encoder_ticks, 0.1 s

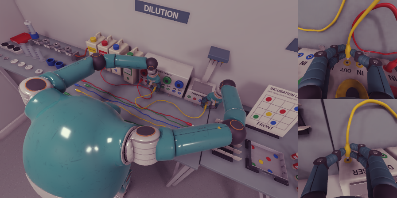R joints 73 78 -64 71 99 -74 -82, 551 -459 60, 15 12 -98, -2 99 12, 8, tips 0 -12 144, 12 14 146, -12 13 146. L joints 95 17 -70 68 75 -80 -19, 540 -95 58, 19 -12 -97, -2 99 -13, 8, tips 0 14 145, 12 -12 146, -12 -10 147. Torso joints 471. Base. Camera -150 -293 784, 61 20 -76, 41 -91 8
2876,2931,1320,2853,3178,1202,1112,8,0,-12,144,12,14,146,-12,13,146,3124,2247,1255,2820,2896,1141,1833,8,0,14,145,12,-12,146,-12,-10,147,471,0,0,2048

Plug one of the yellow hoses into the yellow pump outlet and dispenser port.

2877,2922,1318,2840,3174,1204,1108,0,0,7,134,12,-5,137,-12,-6,138,3122,2241,1256,2799,2894,1149,1820,0,0,-17,126,12,13,133,-12,16,132,471,0,0,2048
